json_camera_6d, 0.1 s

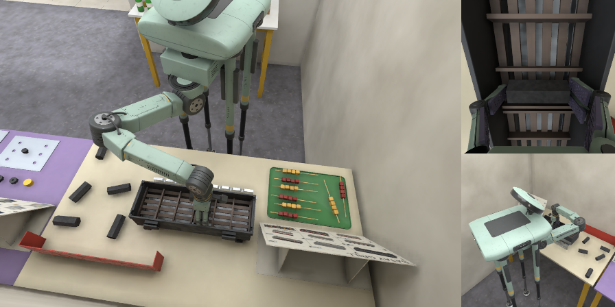R -98 218 935, -2 56 83, -14 82 -55, 101. Base. Camera 985, 2 -56 -83
{"arm": {"position": [-0.098, 0.218, 0.935], "rotation": [0.991, 0.123, -0.060, -0.135, 0.822, -0.554], "gripper": 0.101}, "base": [0.000, 0.000, 0.000]}

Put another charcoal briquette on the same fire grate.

{"arm": {"position": [-0.098, 0.215, 0.929], "rotation": [0.991, 0.123, -0.060, -0.136, 0.822, -0.554], "gripper": 0.101}, "base": [0.000, 0.000, 0.000]}
